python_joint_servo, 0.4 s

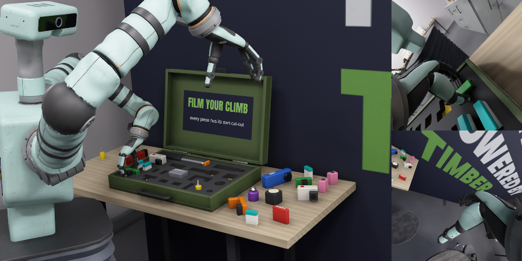R joints 22 121 19 87 149 -107 46, 377 -445 526, 0 0 -100, 100 0 0, 81, tips 13 -10 103, 18 89 104, 3 90 105. L joints 87 83 -121 90 -70 89 7, 334 425 57, 1 -2 -100, 82 57 0, 47, tips 13 -8 105, 18 -68 106, 3 -69 106. Torso joints 285. Base. Camera -65 -1540 780, 30 91 -29, 94 -33 -6
right.servo_j([0.384, 2.105, 0.338, 1.513, 2.604, -1.867, 0.811])
right.gripper.move(0.081)
right.move_thumb(0.013, -0.010, 0.103)
right.move_index(0.018, 0.089, 0.104)
right.move_middle(0.003, 0.090, 0.105)
left.servo_j([1.525, 1.457, -2.110, 1.572, -1.228, 1.551, 0.120])
left.gripper.move(0.047)
left.move_thumb(0.013, -0.008, 0.105)
left.move_index(0.018, -0.068, 0.106)
left.move_middle(0.003, -0.069, 0.106)
torso.move(0.285)
base.move(0.000, 0.000, 0.000)

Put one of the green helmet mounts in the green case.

right.servo_j([0.386, 2.103, 0.338, 1.514, 2.604, -1.869, 0.813])
left.servo_j([1.585, 1.501, -2.113, 1.603, -1.269, 1.619, 0.113])
left.gripper.move(0.045)
left.move_thumb(0.013, -0.012, 0.105)
left.move_index(0.018, -0.066, 0.106)
left.move_middle(0.003, -0.067, 0.106)
